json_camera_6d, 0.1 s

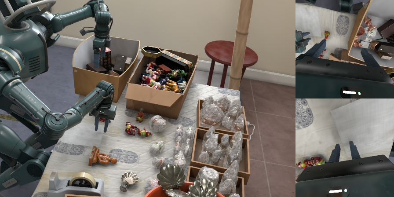R -209 134 1882, -14 84 53, -98 -18 3, 30. L -227 -183 1978, -13 84 52, 16 -50 85, 110. Camera 1717, 13 -84 -53
{"right": {"position": [-0.209, 0.134, 1.882], "rotation": [-0.125, 0.514, -0.849, -0.982, -0.183, 0.034], "gripper": 0.030}, "left": {"position": [-0.227, -0.183, 1.978], "rotation": [-0.978, -0.196, 0.070, 0.162, -0.504, 0.848], "gripper": 0.110}}

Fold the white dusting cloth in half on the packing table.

{"right": {"position": [-0.206, 0.136, 1.880], "rotation": [-0.126, 0.515, -0.848, -0.984, -0.176, 0.039], "gripper": 0.030}, "left": {"position": [-0.227, -0.182, 1.978], "rotation": [-0.978, -0.196, 0.070, 0.162, -0.504, 0.848], "gripper": 0.110}}
